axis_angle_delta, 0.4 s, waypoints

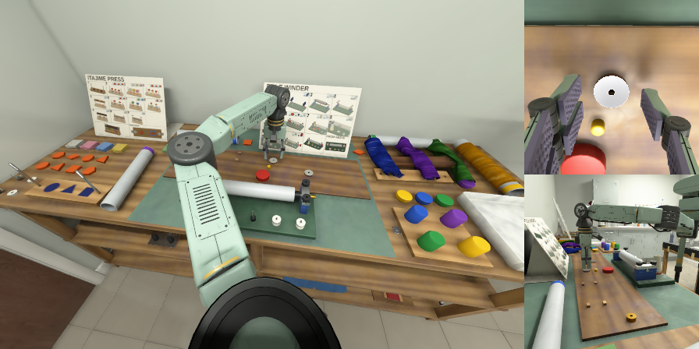R 845 -29 51, 0 0 -100, -11 -99 0, 54. Base. Head 2 45. Camera 237 3 529, 71 2 -71, 3 -100 0

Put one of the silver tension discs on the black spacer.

position: -0.3 0.0 -2.2; rotation: -0.11 -0.99 0.11 0.3
base: 0.0 0.0 0.0
